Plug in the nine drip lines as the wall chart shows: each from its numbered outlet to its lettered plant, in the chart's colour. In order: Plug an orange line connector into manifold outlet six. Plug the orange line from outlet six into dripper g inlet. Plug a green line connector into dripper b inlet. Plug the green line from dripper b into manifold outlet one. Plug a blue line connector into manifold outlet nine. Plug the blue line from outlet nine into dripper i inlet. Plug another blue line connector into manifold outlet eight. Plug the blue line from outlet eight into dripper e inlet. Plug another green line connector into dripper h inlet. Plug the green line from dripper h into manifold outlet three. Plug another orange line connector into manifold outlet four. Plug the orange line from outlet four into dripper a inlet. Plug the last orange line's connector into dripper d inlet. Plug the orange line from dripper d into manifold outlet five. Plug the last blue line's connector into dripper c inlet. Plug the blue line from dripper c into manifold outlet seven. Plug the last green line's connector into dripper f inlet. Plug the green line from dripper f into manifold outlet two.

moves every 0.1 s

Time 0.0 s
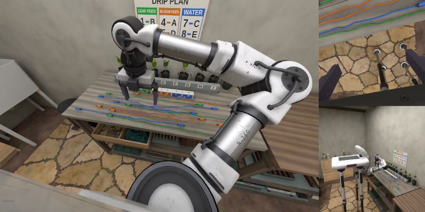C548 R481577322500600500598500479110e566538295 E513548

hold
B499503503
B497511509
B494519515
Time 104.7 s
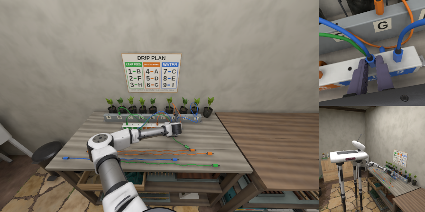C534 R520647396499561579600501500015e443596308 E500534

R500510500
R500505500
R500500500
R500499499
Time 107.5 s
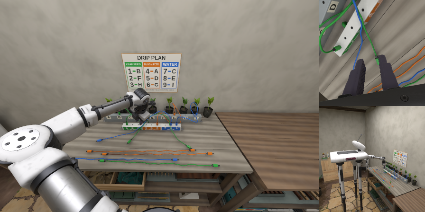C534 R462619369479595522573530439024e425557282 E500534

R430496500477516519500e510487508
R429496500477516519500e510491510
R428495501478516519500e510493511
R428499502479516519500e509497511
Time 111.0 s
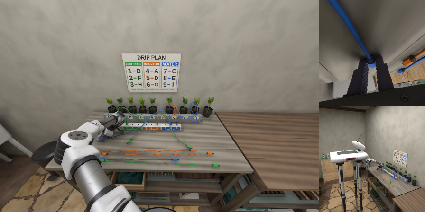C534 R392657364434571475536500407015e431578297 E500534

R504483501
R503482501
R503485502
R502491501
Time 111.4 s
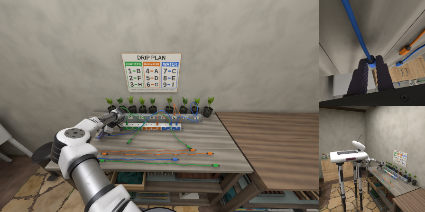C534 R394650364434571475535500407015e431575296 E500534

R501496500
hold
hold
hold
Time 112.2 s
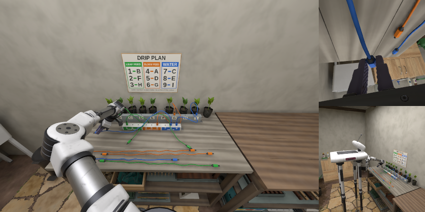C534 R394635365435572476536502407015e431567294 E500534

R519446505510492492500e500471488
R536452509516488488500
R552462513520485485500
R560472515522484484500e498489492
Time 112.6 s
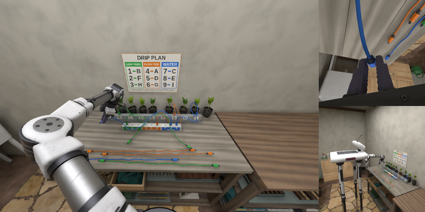C534 R412616369453587486554516417015e430557289 E500534

R563481519522483483500e499493494
R563486522523483482500e498498496
R561489526524483482500e497503498
R559491529524483482500e496507498
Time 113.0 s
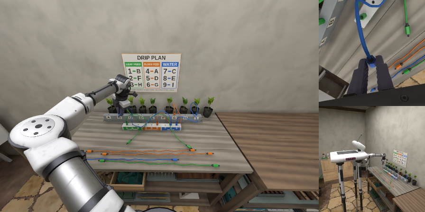C534 R438609380476597510577525442015e429555287 E500534

R558493534524483482500e498511503
R557494538524483482500e500513507
R557496541524484482500e502514510
R556498543524484482500e504515513
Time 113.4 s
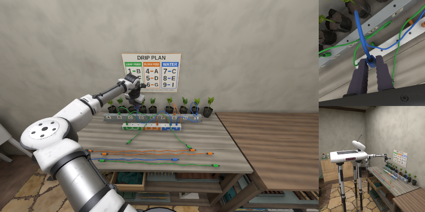C534 R462606396494592540594518471015e430559290 E500534

R555504545524484483500e507518517
R552513544523484483500e509521519
R541531537521486485500
R527546527517488487500
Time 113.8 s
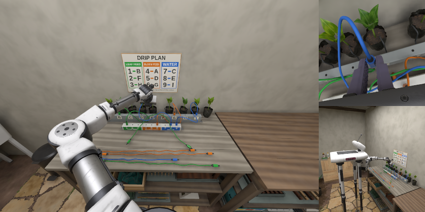C534 R480615414501575566600502497015e433568298 E500534

R514551516511493492500
R506548508e502530506
R502537503e501519502
R500524501e501513502
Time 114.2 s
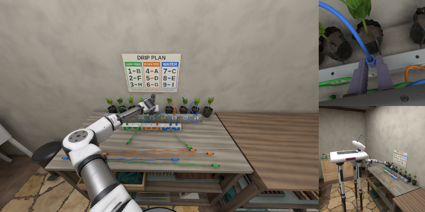C534 R483632417501571571600497501015e434581300 E500534

R500512501e499508501
Re501502501
hold
hold
hold
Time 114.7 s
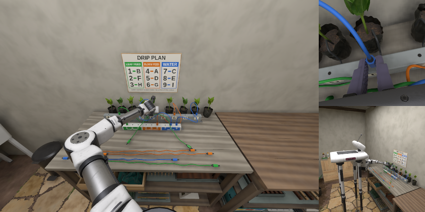C534 R483635417501571571600497501015e434584300 E500534

R499500501
R499501503
R499503503
R500505501
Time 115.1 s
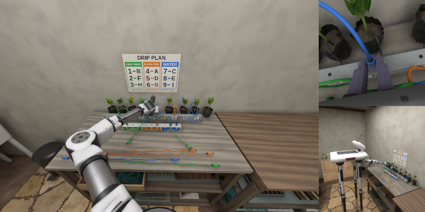C534 R482635418501571571600497501015e434584301 E500534

R500508500
R500510500
R500507500
R500505500
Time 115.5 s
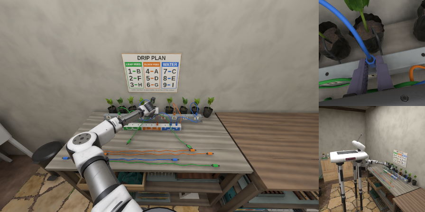C534 R482638418501570571600498501015e434586301 E500534

hold
hold
R500507500
R500511500e501503501
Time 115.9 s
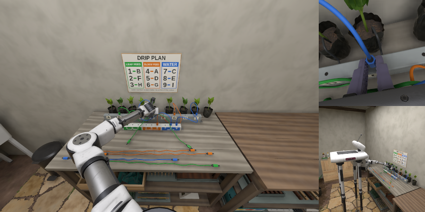C534 R482638418501570571600498500015e434586301 E500534

R500514500e501504501
R500516500e502505502
hold
R500511500
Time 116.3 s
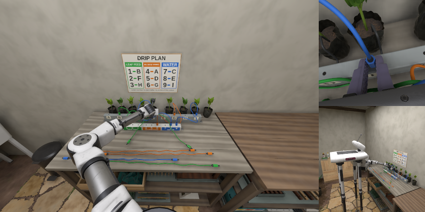C534 R482640418501569572600498500015e434587301 E500534

R500505500
R500500500
R500499500
hold
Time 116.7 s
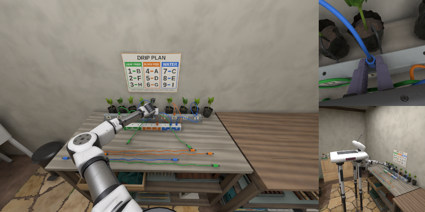C534 R482640418501571571600498500015e434586301 E500534

hold
R500499500500500500512
hold
hold
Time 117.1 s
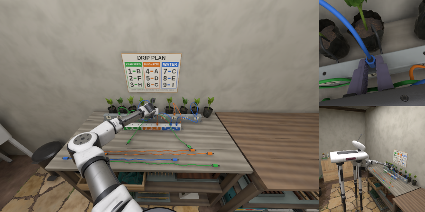C534 R482640418501571571600498501015e434586301 E500534

hold
hold
hold
R500494495
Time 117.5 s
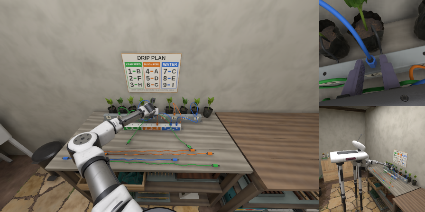C534 R482639418501571571600498501027e434586301 E500534

R499482487
R499468477500500499500
R499456467499500499500e484469479
R502452460491497497500e489461482
